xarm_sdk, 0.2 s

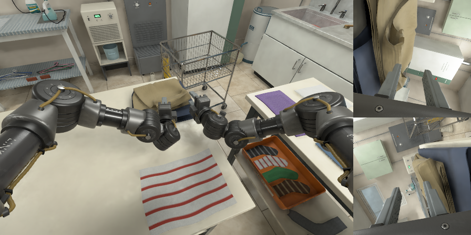R 691 -125 972, 95 25 -18, -19 3 -98, 38. L 662 -1 973, 98 0 -21, 21 -2 98, 38. Base. Head -5 48. Camera 129 -7 1474, 67 -6 -74, -9 -100 0
right.set_servo_cartesian([690.8, -124.5, 972.4, -100.3, 4.2, -76.3])
right.set_gripper_position(296)
left.set_servo_cartesian([662.0, -0.6, 972.6, 101.9, -1.3, 89.6])
left.set_gripper_position(291)
base.move(0.0, 0.0, 0.0)
head.move(-5.0, 47.9)

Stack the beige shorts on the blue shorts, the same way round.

right.set_servo_cartesian([670.7, -130.6, 982.6, -103.7, 3.9, -76.0])
left.set_servo_cartesian([640.3, -3.2, 982.9, 104.8, -0.5, 89.5])
base.move(-0.1, 0.0, 0.0)
head.move(-5.1, 47.9)
